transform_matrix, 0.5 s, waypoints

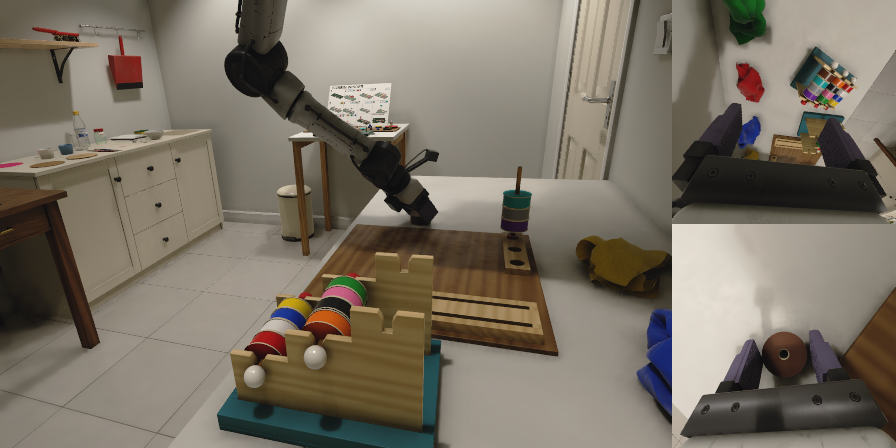R -296 -114 30, -46 46 -76, 71 71 0, 59. L 607 136 402, 0 0 -100, 0 -100 0, 94. Base. Camera 654 6 356, -88 -31 -35, -32 95 -6
right matrix: -0.538 0.708 -0.458 -0.296 0.540 0.706 0.458 -0.114 0.648 -0.002 -0.762 0.030; gripper: 0.059
left matrix: 1.000 0.000 0.000 0.607 0.000 -1.000 0.001 0.136 0.000 -0.001 -1.000 0.402; gripper: 0.094
base: 0.000 0.000 0.000

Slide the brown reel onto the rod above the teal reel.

right matrix: -0.540 0.708 -0.455 -0.297 0.544 0.706 0.453 -0.114 0.642 -0.003 -0.767 0.024; gripper: 0.048
left matrix: 1.000 0.000 0.000 0.606 0.000 -1.000 0.000 0.135 0.000 0.000 -1.000 0.402
